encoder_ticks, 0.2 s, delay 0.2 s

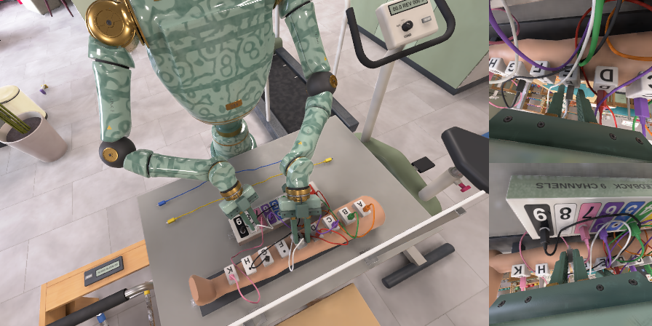R joints 39 31 -78 94 18 -62 84, 491 -98 101, 68 18 -71, -26 97 0, 11. L joints 43 9 -63 67 19 -49 59, 598 7 136, 72 -27 -64, 35 94 -1, 23. Torso joints 472. Base. Camera 716 -163 825, -52 15 -84, 40 91 -9
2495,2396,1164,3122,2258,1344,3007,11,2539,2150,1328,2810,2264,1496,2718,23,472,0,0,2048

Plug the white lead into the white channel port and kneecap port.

2450,2404,1165,3123,2198,1364,3026,0,2539,2150,1328,2810,2263,1495,2718,23,472,0,0,2048
